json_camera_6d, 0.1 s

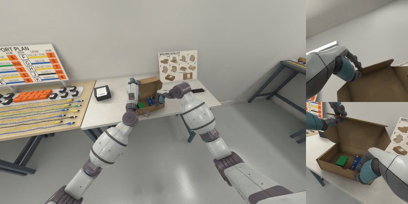R 29 19 784, -35 74 57, -36 -67 65, 0, tips 20 48 153, 26 64 154, 6 66 153. L -110 -122 693, 1 -55 84, 9 83 54, 0, tips 24 -48 153, 37 -64 153, 5 -66 154. Base. Head -7 45. Camera 1482, 0 -71 -71
{"right": {"position": [0.029, 0.019, 0.784], "rotation": [-0.865, -0.025, -0.501, -0.357, -0.671, 0.650], "gripper": 0.000, "thumb": [0.020, 0.048, 0.153], "index": [0.026, 0.064, 0.154], "middle": [0.006, 0.066, 0.153]}, "left": {"position": [-0.110, -0.122, 0.693], "rotation": [0.995, -0.070, -0.064, 0.094, 0.834, 0.544], "gripper": 0.000, "thumb": [0.024, -0.048, 0.153], "index": [0.037, -0.064, 0.153], "middle": [0.005, -0.066, 0.154]}, "base": [0.000, 0.000, 0.000], "head": [-0.121, 0.786]}

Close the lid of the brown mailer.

{"right": {"position": [0.028, 0.026, 0.792], "rotation": [-0.867, -0.026, -0.497, -0.357, -0.664, 0.657], "gripper": 0.000, "thumb": [0.025, 0.078, 0.140], "index": [0.029, 0.044, 0.145], "middle": [0.007, 0.057, 0.149]}, "left": {"position": [-0.111, -0.117, 0.707], "rotation": [0.994, -0.084, -0.070, 0.108, 0.861, 0.497], "gripper": 0.000, "thumb": [0.024, -0.077, 0.140], "index": [0.029, -0.048, 0.145], "middle": [0.007, -0.055, 0.148]}, "base": [0.000, 0.000, 0.000], "head": [-0.120, 0.786]}
